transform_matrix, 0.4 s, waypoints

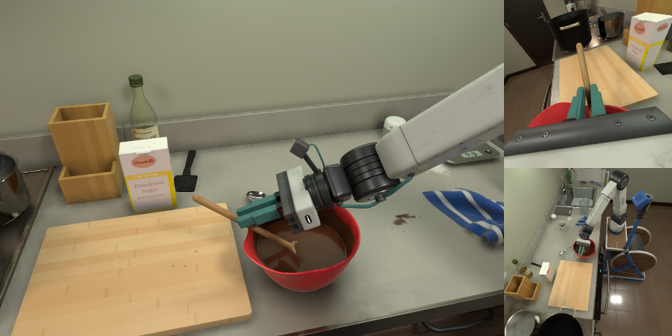R 568 504 138, 14 91 -38, 99 -15 0, 11. Camera 94 589 578, 80 -17 -57, -21 -98 -1
matrix: 0.058 0.988 0.141 0.568 0.374 -0.152 0.915 0.504 0.926 0.000 -0.379 0.138; gripper: 0.011

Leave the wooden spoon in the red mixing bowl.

matrix: 0.060 0.988 0.139 0.569 0.360 -0.151 0.920 0.505 0.931 -0.005 -0.365 0.139; gripper: 0.042
